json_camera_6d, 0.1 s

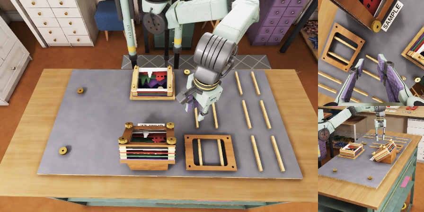R 122 16 615, 1 53 85, -50 -73 47, 36. Base. Camera 1508, -2 -53 -85
{"arm": {"position": [0.122, 0.016, 0.615], "rotation": [-0.864, 0.432, -0.260, -0.504, -0.726, 0.467], "gripper": 0.036}, "base": [0.000, 0.000, 0.000]}

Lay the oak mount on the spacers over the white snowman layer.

{"arm": {"position": [0.117, 0.052, 0.600], "rotation": [-0.595, 0.684, -0.422, -0.803, -0.495, 0.330], "gripper": 0.036}, "base": [0.000, 0.000, 0.000]}
